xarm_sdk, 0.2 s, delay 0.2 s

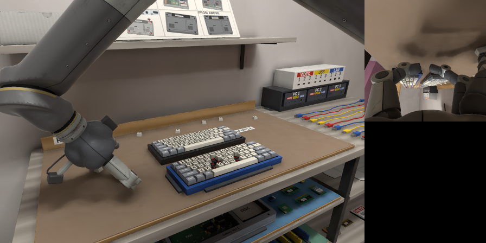R 615 69 38, -11 -56 -82, 98 -22 2, 17, tips 0 -22 158, 30 123 158, 0 19 160, -30 124 157. Base. Camera 203 349 352, 61 -71 -35, -76 -65 -2
arm.set_servo_cartesian([615.5, 69.2, 38.2, 178.7, 34.8, 76.8])
arm.set_gripper_position(96)
arm.move_thumb(0.0, -21.5, 157.7)
arm.move_index(30.3, 122.6, 158.0)
arm.move_middle(0.0, 18.9, 160.2)
arm.move_ring(-30.3, 124.5, 156.9)
base.move(0.0, 0.0, 0.0)

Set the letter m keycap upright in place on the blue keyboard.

arm.set_servo_cartesian([601.2, 82.5, 41.1, 179.9, 35.0, 77.5])
arm.set_gripper_position(93)
arm.move_thumb(0.0, -21.6, 157.0)
arm.move_index(30.3, 130.3, 149.6)
arm.move_middle(0.0, 18.8, 159.6)
arm.move_ring(-30.3, 124.6, 156.4)
